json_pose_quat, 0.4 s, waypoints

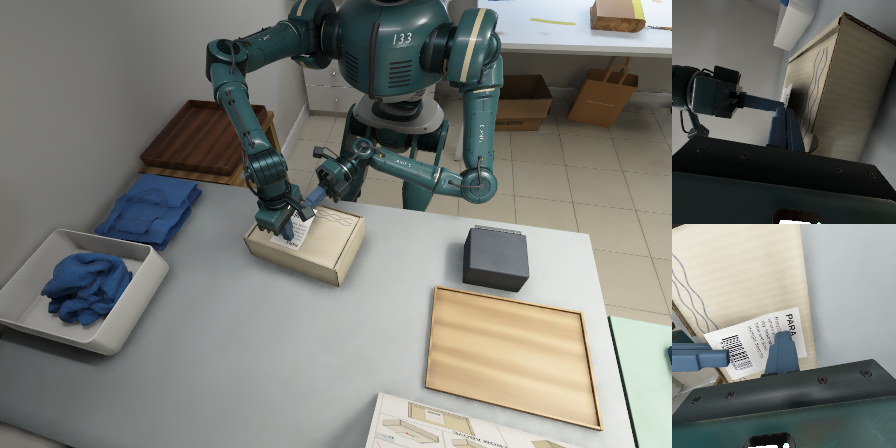R 557 -55 92, 2 0 -100, 100 0 2, 0. L 475 -51 100, 92 -34 -17, -19 -1 -98, 0. Base. Camera 914 294 734, -52 -32 -79, -42 91 -9
{"right": {"position": [0.557, -0.055, 0.092], "rotation": [0.006, 0.706, 0.708, 0.006], "gripper": 0.000}, "left": {"position": [0.475, -0.051, 0.100], "rotation": [0.349, -0.461, 0.611, -0.541], "gripper": 0.000}, "base": [0.000, 0.000, 0.000]}

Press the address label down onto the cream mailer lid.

{"right": {"position": [0.557, -0.055, 0.084], "rotation": [0.004, 0.706, 0.709, 0.005]}, "left": {"position": [0.475, -0.050, 0.103], "rotation": [0.348, -0.461, 0.609, -0.544], "gripper": 0.011}}
